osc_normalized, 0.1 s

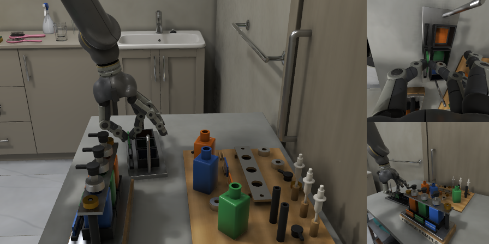R 393 336 74, 17 7 -98, 91 38 18, 0, tips 0 -13 175, 30 94 176, 0 9 178, -30 94 176. Camera 748 -539 537, -20 89 -42, 98 22 0

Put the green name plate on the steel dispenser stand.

[0.000, 0.000, 0.000, 0.000, 0.000, 0.000, 1.00, 0.000, 0.000, 0.000, 0.000, 0.000, 0.000, 0.000, 0.000, 0.000, 0.000, 0.000, 0.000]
